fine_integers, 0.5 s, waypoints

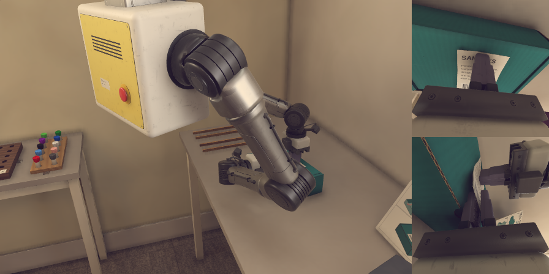R 424 -56 888, 95 -27 -14, 13 -4 99, 6. L 509 -81 888, 0 1 -100, -27 -96 -1, 0. Base. Camera -432 -817 1565, 54 72 -44, 78 -62 -6
42388,-5624,88800,14396,10915,9509,643,50941,-8094,88774,-31073,4260,-11,0,0,0,0

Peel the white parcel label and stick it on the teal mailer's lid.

41630,-5438,88860,14398,10919,9499,1239,50891,-8106,88462,-31078,4276,9,49,0,-10,0
